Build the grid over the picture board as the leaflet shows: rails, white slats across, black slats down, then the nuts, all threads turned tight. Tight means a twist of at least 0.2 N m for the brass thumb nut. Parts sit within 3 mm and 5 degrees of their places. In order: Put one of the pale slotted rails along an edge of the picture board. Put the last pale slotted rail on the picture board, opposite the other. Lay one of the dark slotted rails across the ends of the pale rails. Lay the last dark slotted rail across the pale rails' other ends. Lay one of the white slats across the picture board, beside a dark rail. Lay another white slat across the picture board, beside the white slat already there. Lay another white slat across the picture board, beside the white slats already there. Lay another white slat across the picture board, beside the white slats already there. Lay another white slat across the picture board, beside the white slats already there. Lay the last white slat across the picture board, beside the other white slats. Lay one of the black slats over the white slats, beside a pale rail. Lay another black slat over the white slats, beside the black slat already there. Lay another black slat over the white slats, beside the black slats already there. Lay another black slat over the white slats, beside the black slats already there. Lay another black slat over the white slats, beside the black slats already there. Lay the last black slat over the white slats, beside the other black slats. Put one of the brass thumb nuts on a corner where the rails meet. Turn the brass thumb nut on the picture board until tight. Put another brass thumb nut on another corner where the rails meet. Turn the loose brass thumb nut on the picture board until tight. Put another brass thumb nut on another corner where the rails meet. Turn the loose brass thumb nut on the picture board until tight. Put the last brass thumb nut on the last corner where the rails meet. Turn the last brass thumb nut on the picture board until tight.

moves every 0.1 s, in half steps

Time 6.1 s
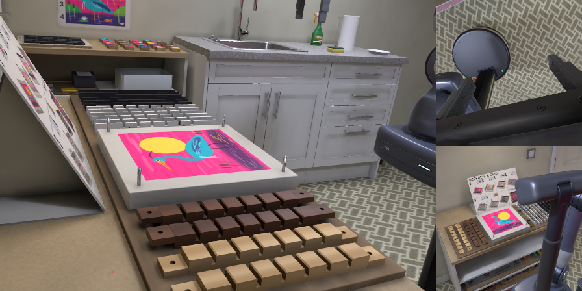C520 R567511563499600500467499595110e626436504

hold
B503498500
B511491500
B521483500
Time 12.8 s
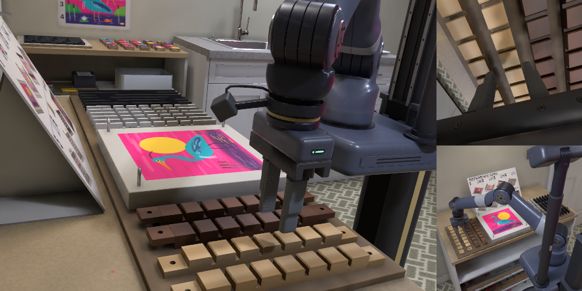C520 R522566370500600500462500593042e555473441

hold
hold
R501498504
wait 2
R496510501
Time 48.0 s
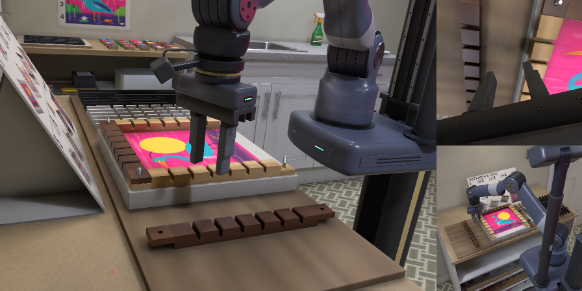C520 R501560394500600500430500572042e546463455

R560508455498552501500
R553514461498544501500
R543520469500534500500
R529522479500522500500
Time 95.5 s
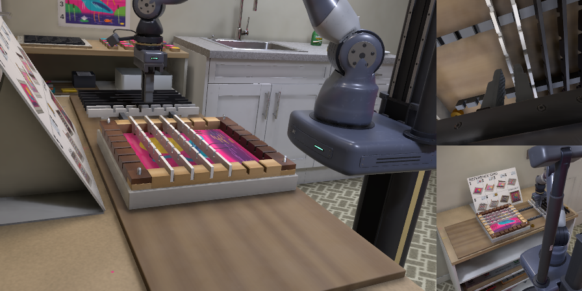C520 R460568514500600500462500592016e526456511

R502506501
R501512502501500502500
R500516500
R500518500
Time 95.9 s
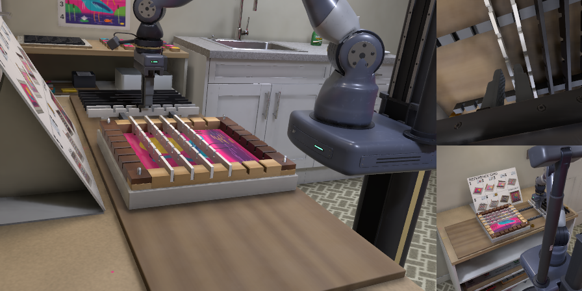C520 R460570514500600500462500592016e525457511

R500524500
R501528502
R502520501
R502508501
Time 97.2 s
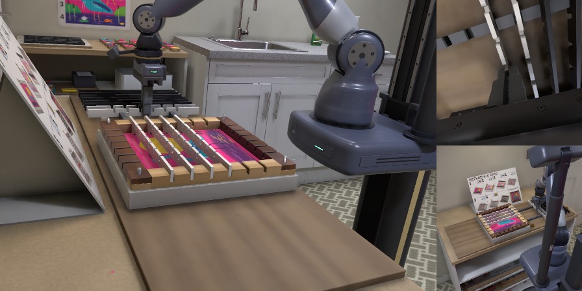C520 R459576515499600499462500592004e522460512

R505444496501498502500
R514426483501486502500
R525422465500472500500
R539440441501458498500
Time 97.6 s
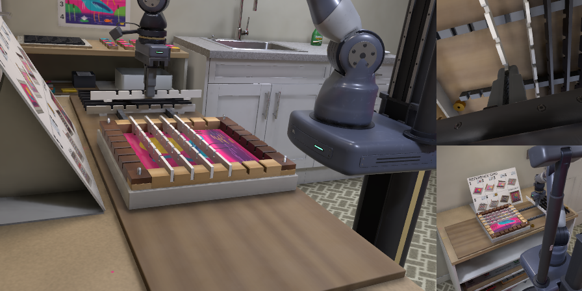C520 R462561511498600500452500588004e531452510

R550466423501448498500
R554486415499442498500
R554494415500442500500
R554498415500444500500
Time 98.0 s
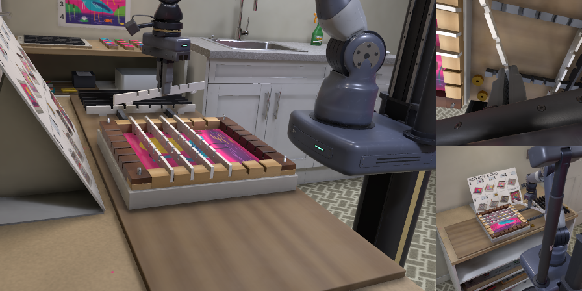C520 R473557492499600501420499560004e540446502

R555500413499442498500
R555500413498442499500
R556498415498444499500
R555498413499442498500
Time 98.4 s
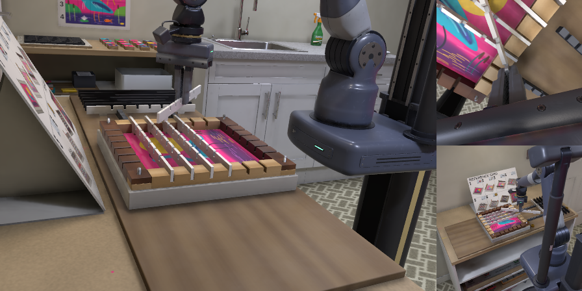C520 R485557472499600500402499520004e547444495

R552500416500444500500
R551502418499446498500
R551502420499446498500
R541506436498456499500
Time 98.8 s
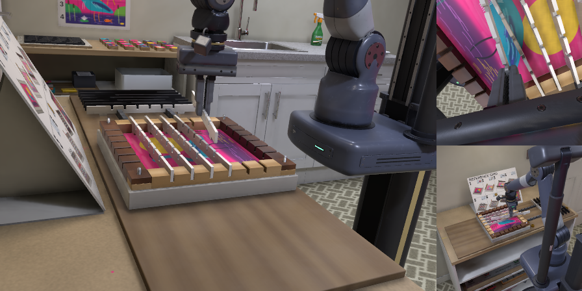C520 R496557453500600501403500478004e551443487

R535510448498466499500
R521514467498482501500
R513514480500494500500
R506508492
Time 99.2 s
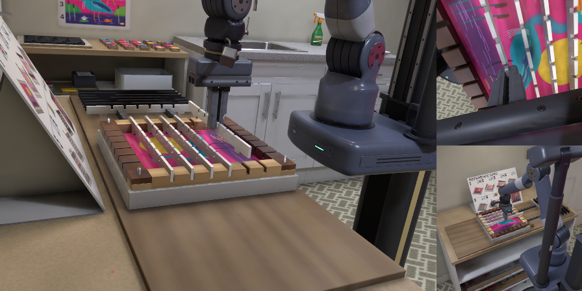C520 R502560445500600500408500462004e552444483

hold
hold
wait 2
R499498504
hold
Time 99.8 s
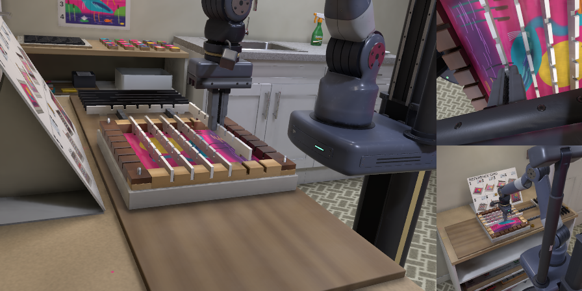C520 R502560444500600500408500462004e552445482

hold
hold
R501502502498500501500
R500506500
R500514500
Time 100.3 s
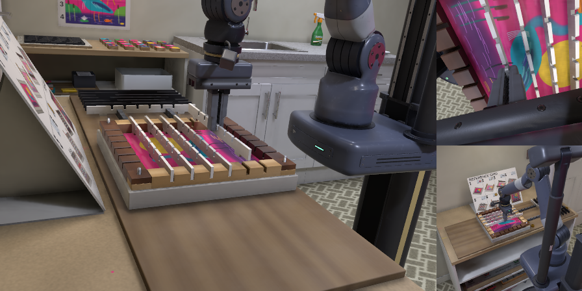C520 R502561444500600500408500462004e551445482

R500522500
R501526502
R501524502
R502516501
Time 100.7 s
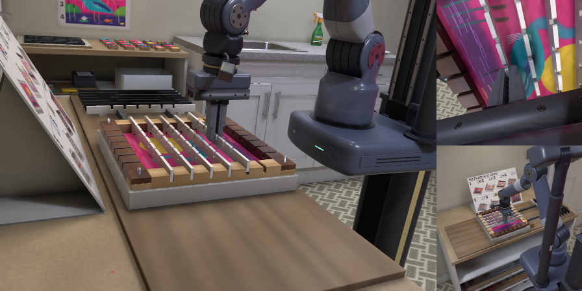C520 R502567444500600500408500462004e548447480

R502504501
hold
hold
hold
R501500502500500500512
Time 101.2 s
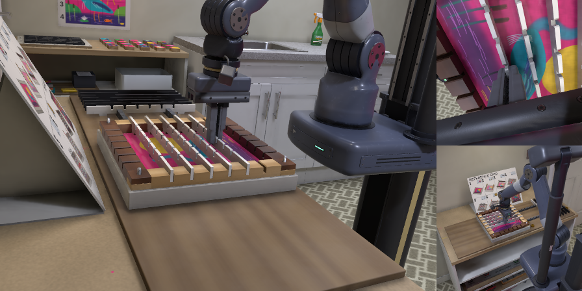C520 R502567444500600500408500462004e548447480

hold
hold
hold
R501494504
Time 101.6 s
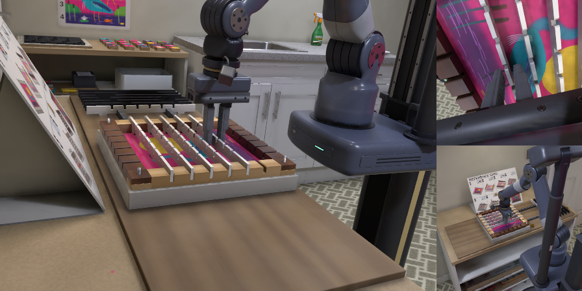C520 R502567444500600500408500462016e548447480

R497476509
R491458519500504500500
R474464547500522500500
R456480576500542500500
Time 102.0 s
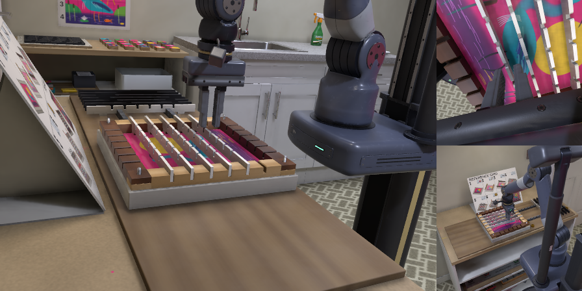C520 R499561450500600500405500469016e550444485

R449494588500552500500
R447498589501556502500
R448498591501556502500
R449498590500554500500
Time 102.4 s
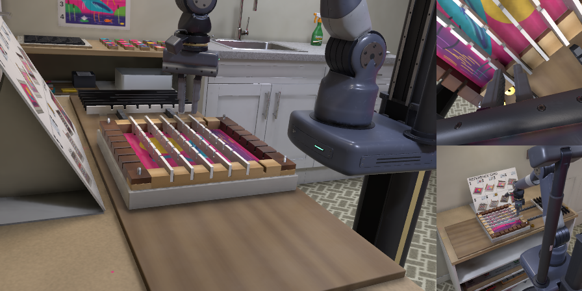C520 R487560469500600499400500510016e546444493

R448500591502556499500
R448500591502556499500
R447500589500554500500
R448500591501556502500
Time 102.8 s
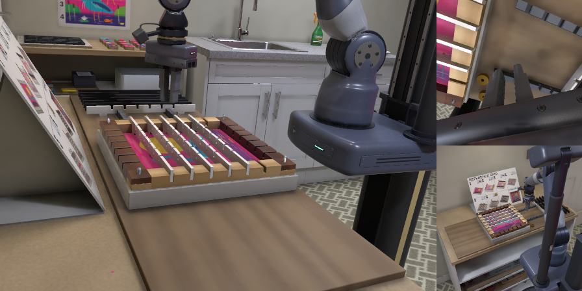C520 R474560492500600499417501555016e539447501

R449500588502556501500
R449500588502554499500
R448504586502552499500
R454510583502550501500
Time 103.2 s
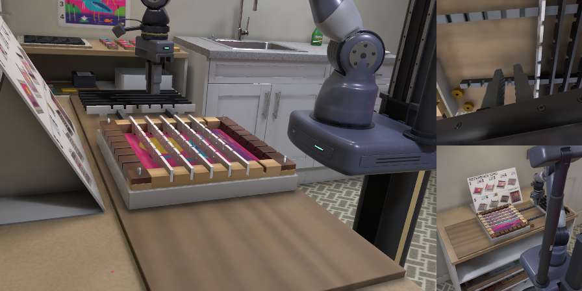C520 R462561512500600500446500584016e532451509

R464518567501540502500
R471524550500528500500
R482526530500514500500
R493522512
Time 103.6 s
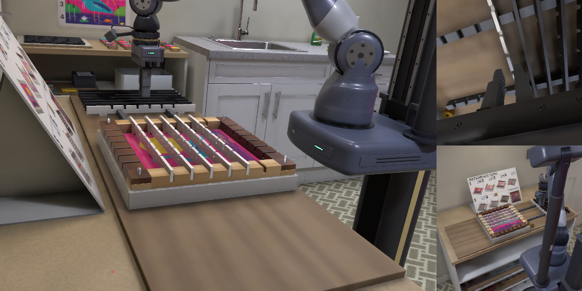C520 R457566521500600499462501593016e525457515

R499512504
hold
hold
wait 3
R501498498
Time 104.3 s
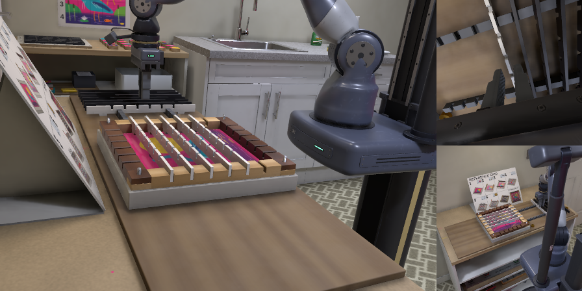C520 R457567522500600500462500592016e524458515

hold
hold
hold
R502506499
R502514499501500502500
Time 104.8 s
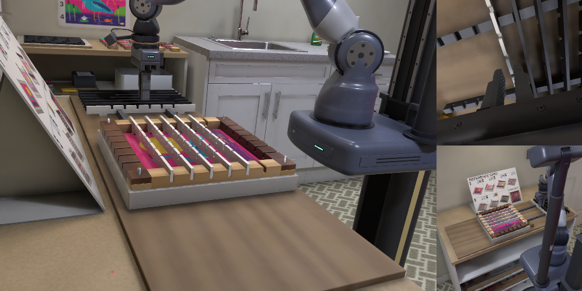C520 R457569521500600500462500592016e524458515

R502518501
R502518501
R501524502
R502528499
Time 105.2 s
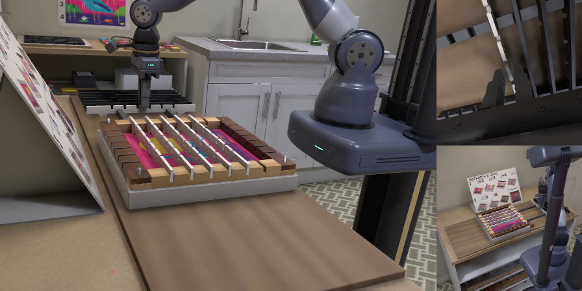C520 R457574521499600500462500592016e522460515

R502520499
R502508499
hold
hold
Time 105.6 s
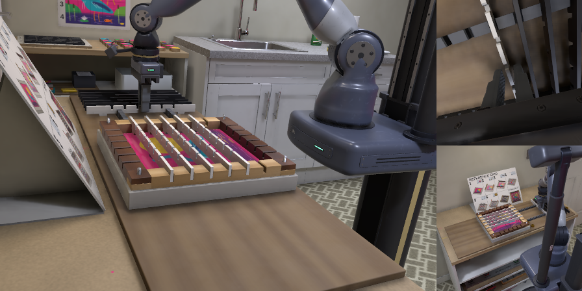C520 R457576521499600500462500592016e521461515

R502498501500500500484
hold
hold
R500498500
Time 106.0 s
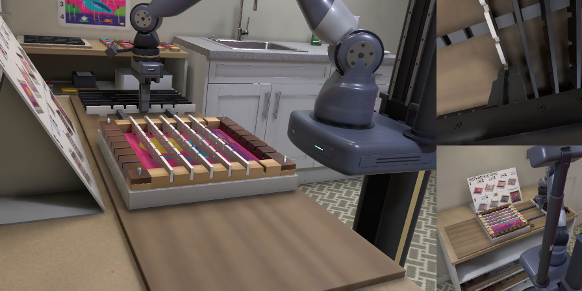C520 R457576521499600500462500592004e521461515

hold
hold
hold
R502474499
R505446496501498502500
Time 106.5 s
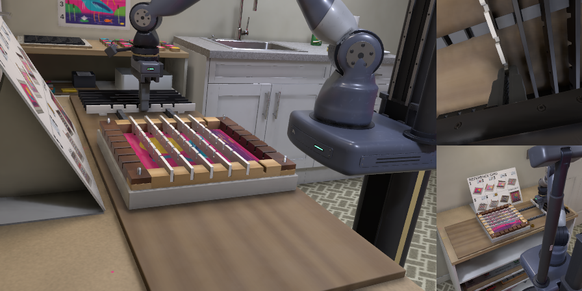C520 R457574521500600500462500592004e522460515

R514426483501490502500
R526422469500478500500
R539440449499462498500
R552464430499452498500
